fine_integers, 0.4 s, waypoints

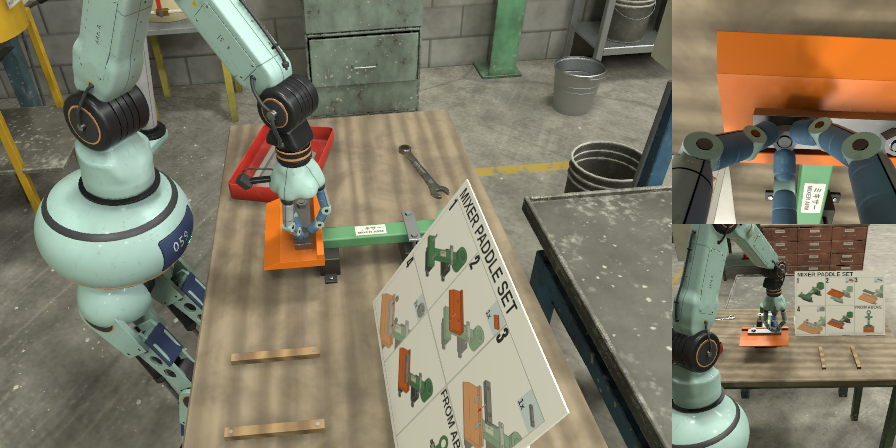R 391 -100 121, 1 0 -100, 16 99 0, 13, tips 0 -14 146, 13 7 146, -13 8 146. Base. Camera 683 -880 783, -22 75 -62, 97 24 -4
39130,-9994,12148,2507,31261,35,1293,0,-1366,14621,1271,670,14636,-1306,811,14634,0,0,0

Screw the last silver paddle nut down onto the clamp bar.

39216,-10004,12133,15418,27358,130,1290,0,837,13219,-1534,-842,12530,1498,-894,12530,2,-1,0
